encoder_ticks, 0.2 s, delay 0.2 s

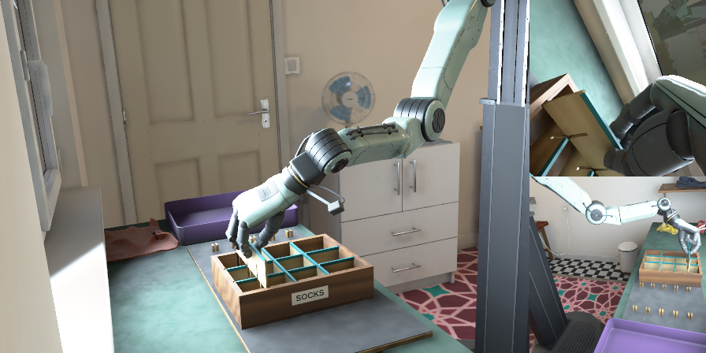R joints -26 35 59 -42 -66 21, 768 176 138, 9 -49 -86, 100 6 6, 0, tips 20 48 148, 31 66 150, 8 66 149, -14 52 67. Torso joints 729. Base. Camera 1030 1131 525, -29 -93 -23, -95 32 -7
1753,2445,2720,1570,1292,2283,0,20,48,148,31,66,150,8,66,149,-14,52,67,729,0,0,2048

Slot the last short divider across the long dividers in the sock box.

1758,2442,2706,1581,1314,2293,0,21,60,144,29,60,148,7,59,147,-14,52,67,729,0,0,2048
